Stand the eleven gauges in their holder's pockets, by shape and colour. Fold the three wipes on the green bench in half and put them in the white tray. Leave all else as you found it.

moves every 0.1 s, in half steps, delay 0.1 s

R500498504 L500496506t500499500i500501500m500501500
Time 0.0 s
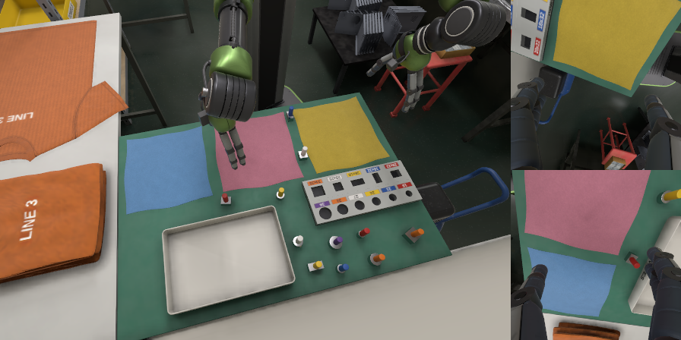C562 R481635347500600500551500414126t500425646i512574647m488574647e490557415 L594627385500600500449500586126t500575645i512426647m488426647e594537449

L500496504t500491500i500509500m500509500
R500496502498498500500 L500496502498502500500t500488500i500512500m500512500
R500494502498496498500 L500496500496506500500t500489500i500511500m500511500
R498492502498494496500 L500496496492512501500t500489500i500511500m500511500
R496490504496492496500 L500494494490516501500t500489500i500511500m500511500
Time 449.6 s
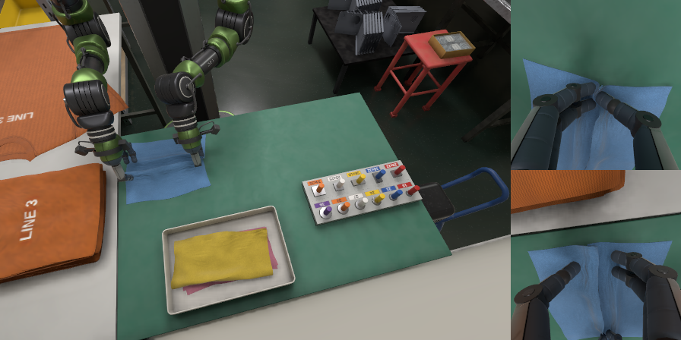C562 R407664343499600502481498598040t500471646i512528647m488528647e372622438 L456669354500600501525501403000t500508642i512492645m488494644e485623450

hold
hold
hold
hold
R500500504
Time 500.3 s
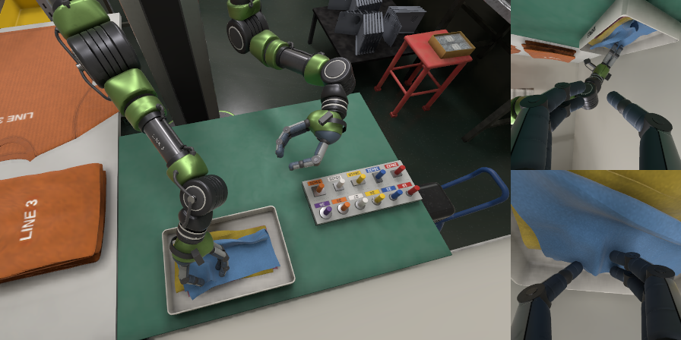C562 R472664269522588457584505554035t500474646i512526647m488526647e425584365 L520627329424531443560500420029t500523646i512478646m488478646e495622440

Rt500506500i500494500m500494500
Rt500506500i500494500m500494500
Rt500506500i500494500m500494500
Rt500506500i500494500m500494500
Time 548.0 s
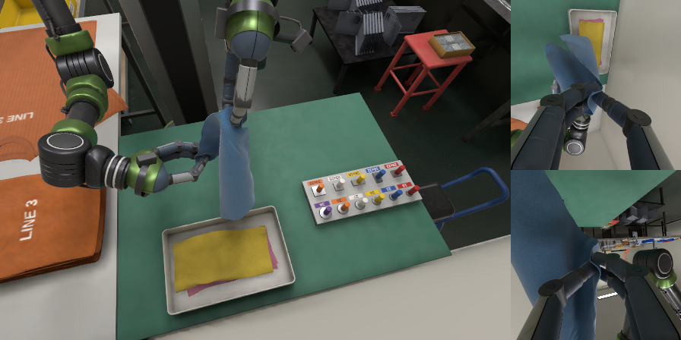C562 R471613321576543549446499584000t500495646i512504648m488504647e391614387 L493573317481589459517462409000t500503646i512495647m488492648e494605396

R470468474484516529500 L515498489508492497500
R470466472484518531500 L515500489508492497500
R472466472482518531500 L513502489506494494500
R472466472481518533500 L513504487506494494500
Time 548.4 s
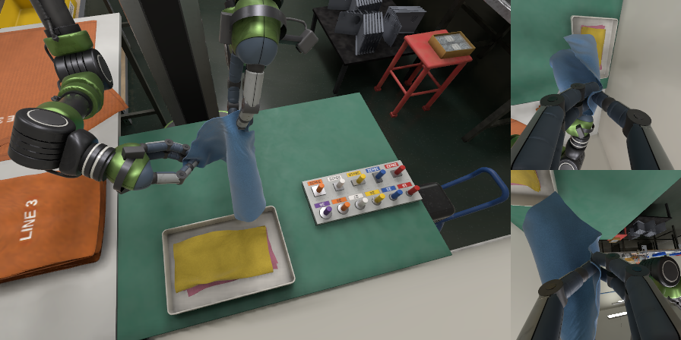C562 R466609317572558538454499589000t500495646i512504648m488504647e392613385 L496573315484591462520465408000t500503646i512495647m488492648e494603393

R474468472481516533500 L511508487506494494500
R474468472481516533500 L511512489508492495500
R476468472484516531500 L511514489508492495500
R478470472484518531500 L509518489508492497500
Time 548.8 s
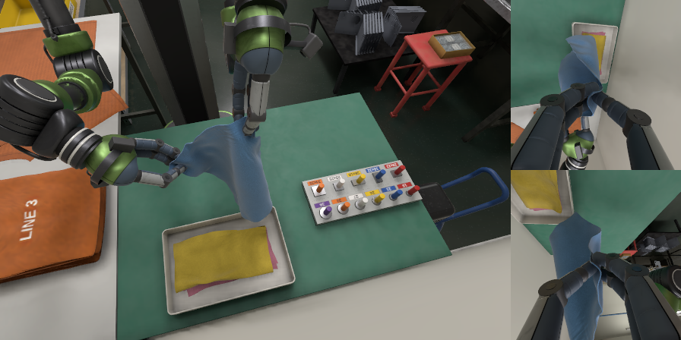C562 R462605312564572527461500592000t500495646i512504648m488504647e394611382 L498574313488593465522468408000t500503646i512495647m488492648e494602392

R478472470482518531500 L509520489506492496500
R480474472482518531500 L507524489506492496500
R482476473481518533500 L507526489506494494500
R482476473481518533500 L505530488508494495500
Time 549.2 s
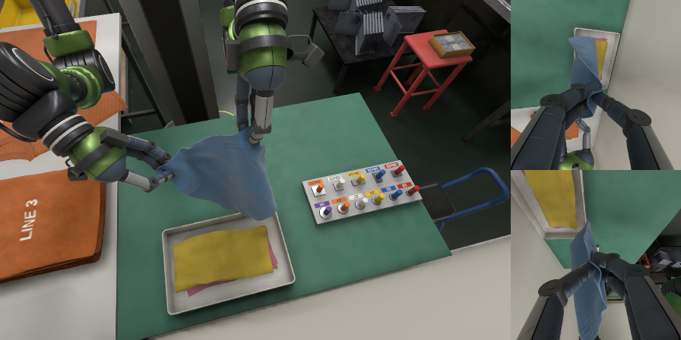C562 R458601306552585512471504596000t500495646i512504648m488504647e398608378 L499578310491595469526472408000t500503646i512495647m488493648e493602392

R484478473481518533500 L503532488508494495500
R486478473482518531500 L503534486506492494500
R486482473484518531500 L501536486506492496500
R488482473484516531500 L499538488506492496500
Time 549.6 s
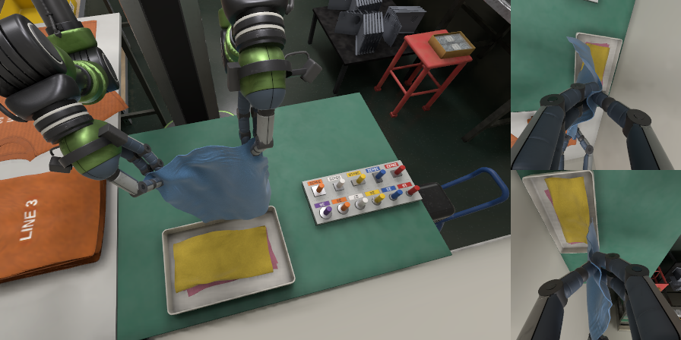C562 R455598301537593499479509597000t500495646i512504648m488504647e403605376 L500583308495596473528475407000t500503646i512495647m488493648e492602392

R490484473484516529500 L497538488506494496500
R492486477484514527500 L497536490506494496500
R494486479484514525500 L497534492506494496500
R493488483486512523500 L497530492504494496500
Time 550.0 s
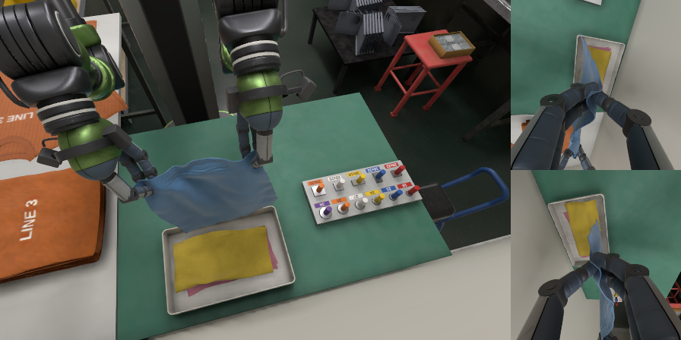C562 R453595296522597489486515598000t500495646i512504648m488504647e408603375 L500589306498597476531478408000t500503646i512495647m488493648e490603393

R495490486488510519500 L496524494504496496500
R497492490493508513500 L496516496
R499494492495506510500 L496512498502498498500
hold
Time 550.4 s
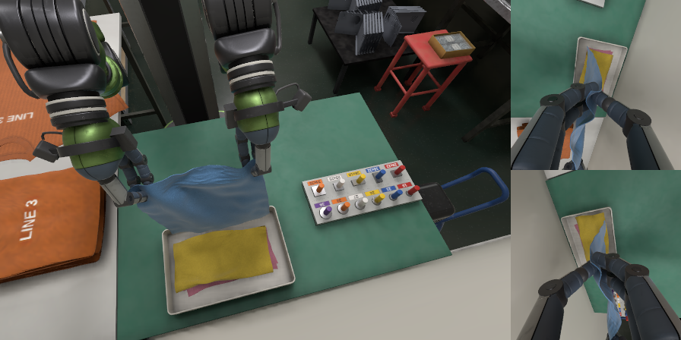C562 R452594294511598482490519598000t500495646i512504648m488504647e410601375 L500593305500598478533480408000t500503646i512495647m488493648e489604394

hold
R498498502
hold
hold
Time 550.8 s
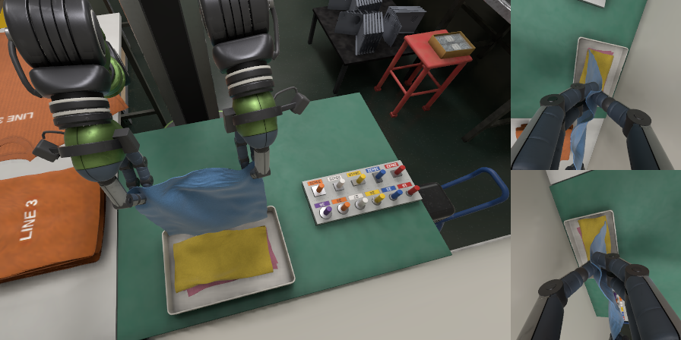C562 R452594293509598482490519598000t500495646i512504648m488504647e411601374 L500594304500598479533480408000t500503646i512495647m488493648e489604394

hold
hold
hold
hold
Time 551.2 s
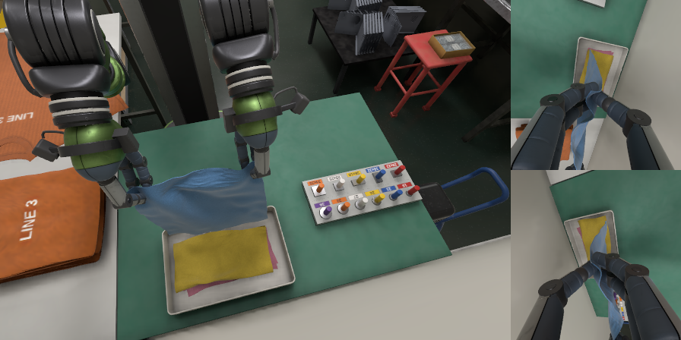C562 R452594293509598482490519598000t500495646i512504648m488504647e411601374 L500594304500598479533480408000t500503646i512495647m488493648e489604394

hold
hold
hold
hold
